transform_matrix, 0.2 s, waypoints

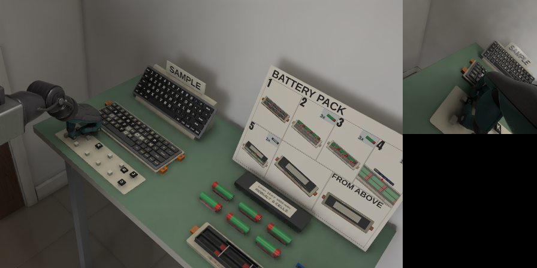R 704 155 -13, -1 0 -100, 100 6 -1, 4, tips 18 31 104, 18 65 105, 7 37 86, -9 31 78, -19 32 70. Base. Camera 216 -596 811, 61 42 -67, 66 -75 12
matrix: -0.056 0.998 -0.013 0.704 0.998 0.056 0.001 0.155 0.002 -0.013 -1.000 -0.013; gripper: 0.004; thumb: 0.018 0.031 0.104; index: 0.018 0.065 0.105; middle: 0.007 0.037 0.086; ring: -0.009 0.031 0.078; little: -0.019 0.032 0.070
base: 0.000 0.000 0.000

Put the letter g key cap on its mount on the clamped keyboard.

matrix: -0.056 0.998 -0.013 0.703 0.998 0.056 0.001 0.154 0.002 -0.013 -1.000 -0.013; gripper: 0.000; thumb: 0.018 0.036 0.104; index: 0.019 0.060 0.104; middle: 0.007 0.036 0.086; ring: -0.009 0.031 0.077; little: -0.018 0.032 0.071
